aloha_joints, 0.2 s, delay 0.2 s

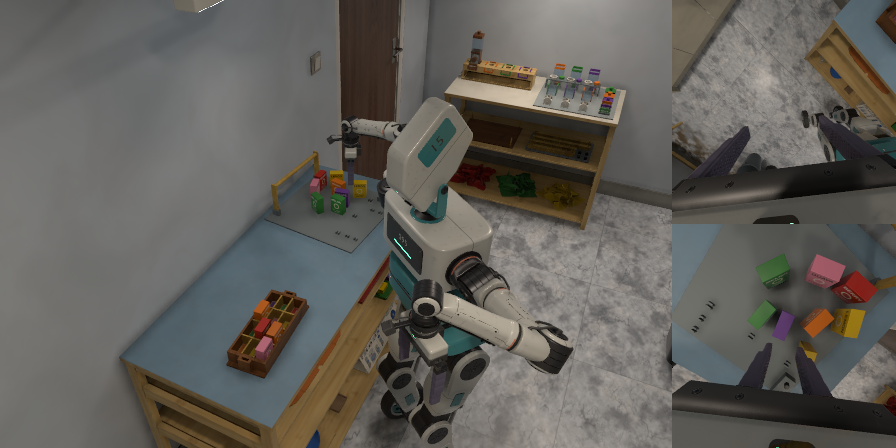R joints 77 133 -97 67 -75 78 -42, -44 -760 142, 1 1 -100, -43 -90 -1, 44. L joints 156 75 -123 108 -64 115 -145, 330 399 376, 0 0 -100, 0 -100 0, 128. Torso joints 391. Base. Camera 830 1096 1481, -31 -73 -61, -91 41 -2
[2.725, 1.311, -2.140, 1.893, -1.123, 2.008, -2.539, 1.00, 1.345, 2.317, -1.697, 1.178, -1.305, 1.368, -0.733, 0.34, 0.391, 0.000, 0.000, 0.000]

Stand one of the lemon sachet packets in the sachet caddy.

[2.726, 1.310, -2.140, 1.892, -1.124, 2.009, -2.540, 1.00, 1.446, 2.219, -1.804, 0.806, -1.281, 1.386, -0.915, 0.34, 0.391, 0.000, 0.000, 0.000]
